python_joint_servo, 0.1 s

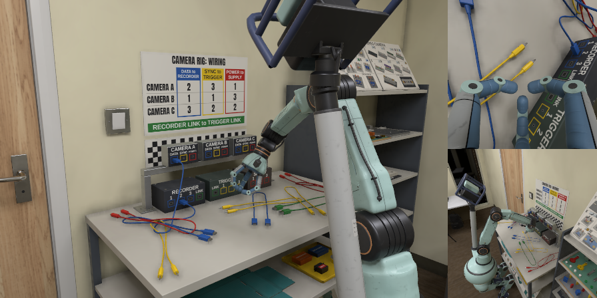R joints 17 10 99 42 67 -53, 481 9 906, 13 55 -83, 94 20 28, 18, tips 0 -17 133, 15 9 132, -15 9 133. Torso joints 91. Base. Camera -403 773 1296, 77 -61 -20, -62 -79 0
arm.servo_j([0.293, 0.183, 1.730, 0.731, 1.166, -0.930])
arm.gripper.move(0.018)
arm.move_thumb(0.000, -0.017, 0.133)
arm.move_index(0.015, 0.009, 0.132)
arm.move_middle(-0.015, 0.009, 0.133)
torso.move(0.091)
base.move(0.000, 0.000, 0.000)

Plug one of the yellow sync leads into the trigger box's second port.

arm.servo_j([0.285, 0.185, 1.730, 0.725, 1.161, -0.928])
arm.gripper.move(0.019)
arm.move_thumb(0.000, -0.016, 0.132)
